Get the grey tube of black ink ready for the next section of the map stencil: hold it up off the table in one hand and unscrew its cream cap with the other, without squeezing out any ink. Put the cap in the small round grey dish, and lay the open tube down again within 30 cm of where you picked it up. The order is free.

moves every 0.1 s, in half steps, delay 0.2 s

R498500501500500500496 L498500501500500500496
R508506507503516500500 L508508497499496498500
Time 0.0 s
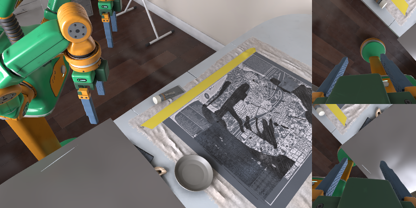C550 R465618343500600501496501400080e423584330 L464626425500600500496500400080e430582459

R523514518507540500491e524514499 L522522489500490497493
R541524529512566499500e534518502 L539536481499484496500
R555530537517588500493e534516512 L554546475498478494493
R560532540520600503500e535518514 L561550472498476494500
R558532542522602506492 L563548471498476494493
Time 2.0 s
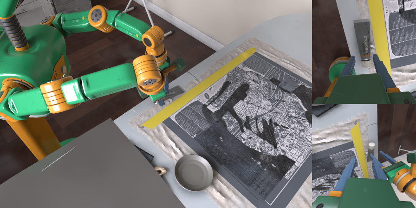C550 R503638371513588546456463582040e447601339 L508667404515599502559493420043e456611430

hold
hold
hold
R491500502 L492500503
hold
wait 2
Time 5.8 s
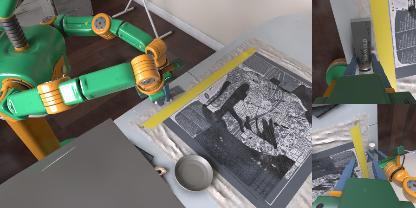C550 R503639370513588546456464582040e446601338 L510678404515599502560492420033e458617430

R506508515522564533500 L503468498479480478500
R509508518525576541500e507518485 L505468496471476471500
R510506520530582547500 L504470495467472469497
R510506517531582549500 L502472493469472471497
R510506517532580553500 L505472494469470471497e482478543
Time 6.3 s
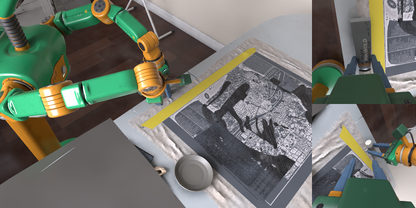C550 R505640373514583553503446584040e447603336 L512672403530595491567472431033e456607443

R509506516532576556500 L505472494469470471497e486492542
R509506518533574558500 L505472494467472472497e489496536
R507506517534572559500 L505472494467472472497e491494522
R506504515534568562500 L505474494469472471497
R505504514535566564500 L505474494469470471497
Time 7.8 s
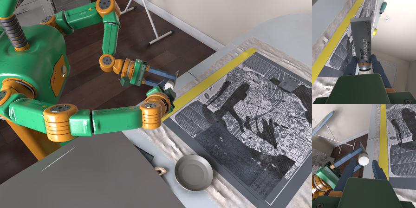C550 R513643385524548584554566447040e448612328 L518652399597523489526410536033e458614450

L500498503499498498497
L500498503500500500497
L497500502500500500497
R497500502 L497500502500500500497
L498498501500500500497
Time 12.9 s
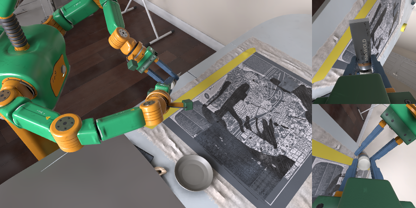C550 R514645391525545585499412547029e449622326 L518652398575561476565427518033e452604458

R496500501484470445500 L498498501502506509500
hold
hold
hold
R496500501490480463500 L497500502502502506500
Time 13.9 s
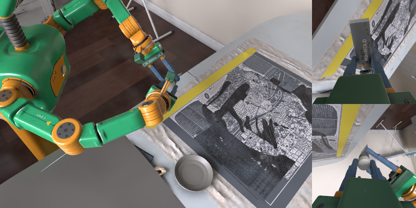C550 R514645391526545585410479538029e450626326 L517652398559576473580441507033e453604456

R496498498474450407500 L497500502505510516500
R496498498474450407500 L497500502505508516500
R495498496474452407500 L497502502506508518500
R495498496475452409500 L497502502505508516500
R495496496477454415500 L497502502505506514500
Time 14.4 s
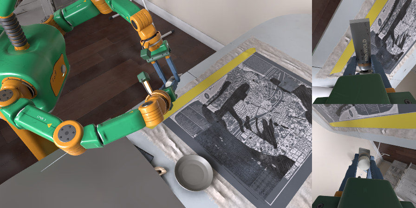C550 R514645390525545585421560492029e450628326 L517652398543586472589454497033e455605451

R496496498481460427500 L497502502505506514500
R496498501487476455500 L494500499
L496500501501502502500
R496498501
hold
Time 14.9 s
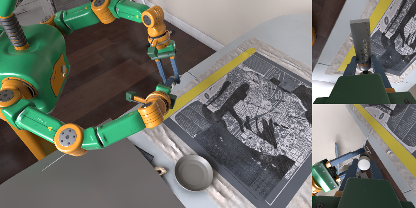C550 R514645390525545585483589458029e450630326 L517652398530592473594467490033e457608441

R497498500
R494494489
R492490479 L494502502500502500500
R494492472487506500500 L489508506506510501500
R501502467473512500500 L486518511513518500500
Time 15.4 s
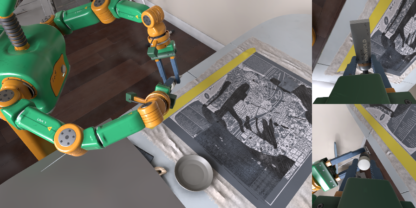C550 R514644389526545585484589458029e450630326 L517652398530592474594466490033e457608441

R509510448463518500500 L482526513518526501500
R519518424456520500500 L481530514520530500500
R525522402454522502500 L482534513523532501500
R528528390454522502500 L482534513524532499500
R529532381454522499500 L484532512523532501500
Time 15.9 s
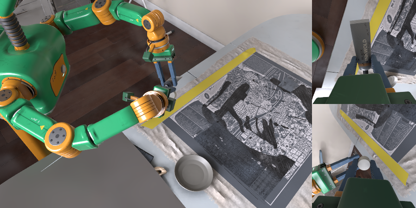C550 R515646376534564569477577440029e447623323 L514657400526594479590469470033e457610441

R529534381454520499500 L487532512523532501500
R529540384456522500500 L488532511524532502500
R528544387453522500500 L490532510526532501500
R524550398450522500500 L492532509523532501500
R520550416453522500500 L494532509523530501500
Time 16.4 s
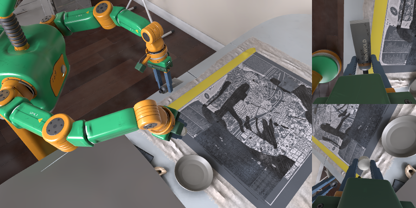C550 R523654346543584533463549421029e448618325 L511666403521597493577479439033e458612438

R511548444464516499500 L496528508517524500500
R503540470476510498500 L496522505512514499500
R499524488 L495512504504506499500
hold
hold
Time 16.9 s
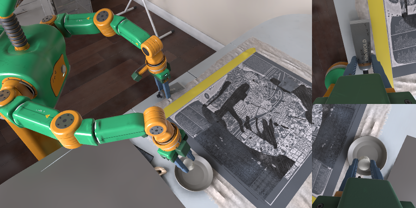C550 R527666327544590496449521416029e450620328 L511674404521598506560492421033e458616433

L497498502500500500500
hold
hold
hold
hold
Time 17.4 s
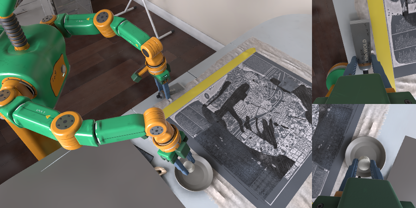C550 R527667326544589494449520416029e450621328 L511674405521598506559492420033e458616433

R495500504
hold
R495500504
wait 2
R499512498 L494506502
R502524496 L493514500500500497500
R500528497 L494516502
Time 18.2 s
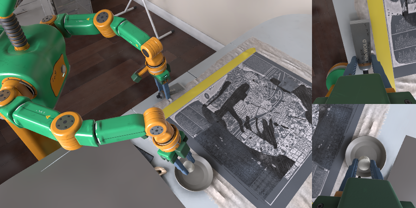C550 R527668326544589494449520416029e450621328 L511674405521598506559492420033e458616433

R496522501 L497512502
R494514502 L497506502
R494508502 L496504501
hold
R497500502
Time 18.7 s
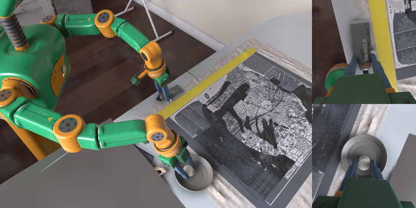C550 R528674325544589494449520416029e450624327 L511678404522597506559492420033e459617434

hold
hold
R497500502498500501510 L497500502500500500510
hold
hold
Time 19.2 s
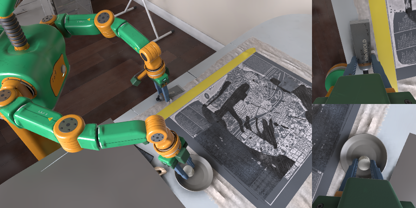C550 R528674325544589494449520416029e450624328 L511678404522597506559492420033e459618434

hold
R494494502 L495494504
R490474503 L494474502
R484448502500500500521 L490448500500500500517
R478422504 L487424500
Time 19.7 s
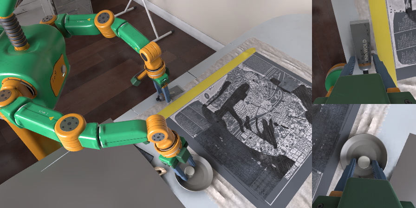C550 R528674325544590494449519416039e451624328 L511678404522597507559492420043e459617434

R476408505502502499533 L486408501500500500524
R476410505 L486410501
R479428505500500500500 L487428500
R488458504 L491460502
R494486502 L494488502
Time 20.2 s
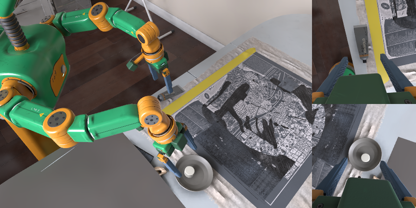C550 R524655326544589494448520417080e448615326 L508658404522597506559492420080e456609431

hold
hold
hold
hold
hold
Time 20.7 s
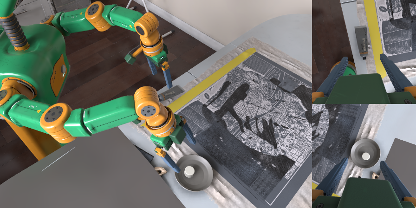C550 R522650326544590494448520417080e448612327 L508653403522597507559492420080e454607429

L497500502
hold
hold
hold
hold
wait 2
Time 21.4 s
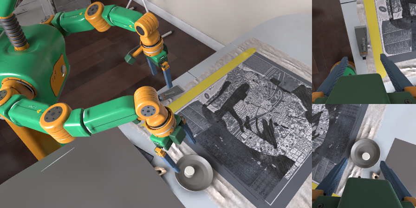C550 R522650326544590494448520417080e448612327 L508653403522597507559492420080e454608429

hold
hold
hold
hold
hold
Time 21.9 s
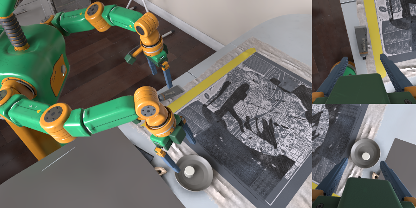C550 R522650326544590494448520417080e448612327 L508653403522597507559492420080e454608429

done
